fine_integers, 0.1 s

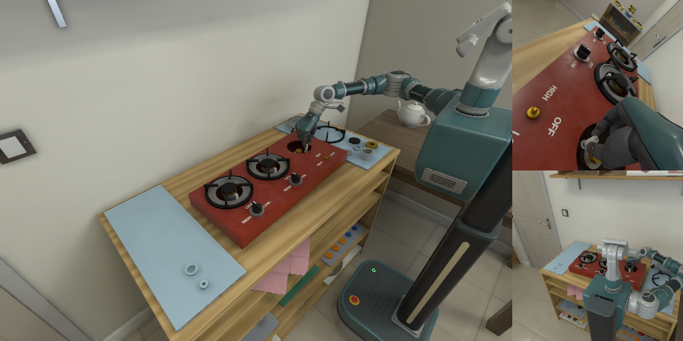R 541 26 950, 0 0 -100, 9 100 0, 0, tips 15 37 125, 16 59 126, 6 44 63, -10 42 56, -22 41 51. Base. Camera 15 862 1558, 57 -55 -61, -72 -69 -4
54061,2595,95018,1391,31338,25,0,1507,3713,12470,1637,5871,12561,647,4392,6341,-956,4155,5617,-2165,4115,5127,0,0,0

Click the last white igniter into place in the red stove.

54060,2585,95876,1388,31346,24,0,1707,4713,12070,1687,4915,12216,647,4492,6241,-1056,4355,5617,-2165,4215,5127,2,-9,2
